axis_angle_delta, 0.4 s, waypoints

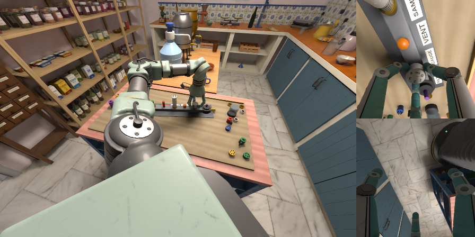R 396 -381 268, 0 0 -100, 0 100 0, 142, tips 0 -82 147, 71 41 147, -71 41 147. L 431 515 70, 0 0 -100, 39 92 0, 35, tips 0 26 147, 21 -12 147, -22 -12 146. Base. Head 61 48. Camera 63 70 571, 32 59 -74, 87 -48 0

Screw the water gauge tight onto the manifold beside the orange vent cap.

right position: 0.0 0.0 0.0; rotation: 0.82 -0.57 0.01 0.1
left position: 0.1 0.0 -0.1; rotation: 0.00 -0.01 -1.00 58.5; gripper: 2.0; thumb: 0.0 -1.3 -0.5; index: -1.5 1.0 -0.7; middle: 1.5 0.8 -0.7
base: 0.0 0.0 0.0
